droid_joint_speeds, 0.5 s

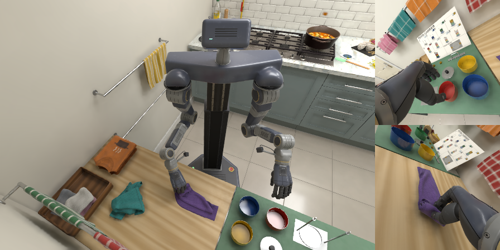R joints 16 -18 4 102 42 -59 -65, 372 -198 825, 13 7 -99, 85 50 15, 3, tips 15 33 125, 22 51 126, 4 52 126, -13 48 122, -28 49 110. L joints 19 -1 1 125 18 -79 -20, 429 253 1003, 18 -2 -98, -98 8 -18, 47, tips 15 -16 125, 21 -78 125, 4 -78 125, -13 -78 122, -28 -80 109. Torso joints 682. Base. Camera 819 -77 1899, -66 -9 -75, -7 100 -6

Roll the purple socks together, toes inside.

[-0.13, 0.29, -0.13, 0.03, -0.51, -0.43, 0.42, 1.00, 0.000, 0.000, 0.000, 0.000, 0.000, 0.000, 0.000, 0.000, 0.000, 0.000, 0.000, 0.000, 0.000, 0.000, 0.000, 0.00, 0.00, 0.00, 0.00, 0.00, 0.00, 0.00, 0.51, 0.000, 0.000, 0.000, 0.000, 0.000, 0.000, 0.000, 0.000, 0.000, 0.000, 0.000, 0.000, 0.000, 0.000, 0.000, 0.000, 0.000, 0.000, 0.000]
